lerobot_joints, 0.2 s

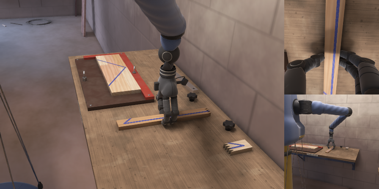R joints 92 49 -123 98 -59 -3 -122, 724 -386 841, 0 -1 -100, -16 -99 1, 40, tips 0 -31 175, 15 32 177, -15 32 177. Torso joints 830. Base. Camera 203 -1236 1475, 39 79 -48, 90 -43 2
{"j1.pos": 92.1, "j2.pos": 48.7, "j3.pos": -123.4, "j4.pos": 98.3, "j5.pos": -58.6, "j6.pos": -3.5, "j7.pos": -122.3, "grip.pos": 27, "thumb_x.pos": 0.0, "thumb_y.pos": -31.3, "thumb_z.pos": 175.1, "index_x.pos": 15.2, "index_y.pos": 31.6, "index_z.pos": 177.1, "middle_x.pos": -15.2, "middle_y.pos": 31.8, "middle_z.pos": 177.1, "t1.pos": 830.1, "forward.pos": 0.0, "left.pos": 0.0, "turn_left.pos": 0.0}

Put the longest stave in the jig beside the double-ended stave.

{"j1.pos": 92.1, "j2.pos": 48.6, "j3.pos": -123.5, "j4.pos": 98.3, "j5.pos": -58.7, "j6.pos": -3.5, "j7.pos": -122.2, "grip.pos": 16, "thumb_x.pos": 0.0, "thumb_y.pos": -2.5, "thumb_z.pos": 164.5, "index_x.pos": 15.2, "index_y.pos": 7.8, "index_z.pos": 170.2, "middle_x.pos": -15.2, "middle_y.pos": 7.9, "middle_z.pos": 170.2, "t1.pos": 830.1, "forward.pos": 0.0, "left.pos": 0.0, "turn_left.pos": 0.0}
